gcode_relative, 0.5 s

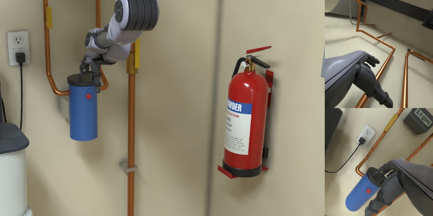R 215 -247 960, 38 1 -92, 92 2 38, 96, tips 15 -12 123, 26 106 124, 5 106 126, -16 107 122, -40 102 103. L 321 244 1397, 60 -62 50, -9 -68 -73, 96, tips 15 12 123, 26 -106 124, 5 -106 125, -16 -106 122, -40 -102 103. Camera -1402 391 1462, 82 -46 -33, -48 -88 3

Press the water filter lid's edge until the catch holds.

T1 G91 G1 X19.7 Y0.1 Z71.7 A0.3 B-5.8 C-0.1 S96.0
T1 M100 (index) 0.1 3.9 -0.9
T1 M100 (middle) 0.0 3.4 -0.1
